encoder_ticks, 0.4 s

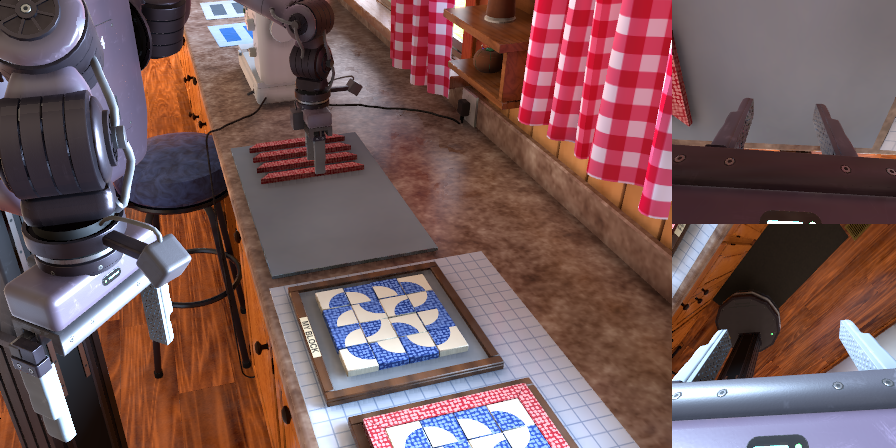R joints -22 140 25 101 -71 43 130, 468 -335 360, 0 0 -100, 0 -100 0, 110. L joints 75 121 -94 125 -71 -2 -45, 218 482 130, 2 -3 -100, 66 -75 4, 60. Torso joints 908. Base. Camera 826 -625 762, -39 76 -53, 90 44 -2
1794,3642,2327,3201,1238,2533,3525,110,2902,3424,984,3472,1245,2031,1535,60,908,0,0,2048

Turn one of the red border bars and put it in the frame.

1794,3643,2327,3200,1238,2534,3525,110,2854,3502,990,3346,1272,2093,1344,60,907,0,0,2048
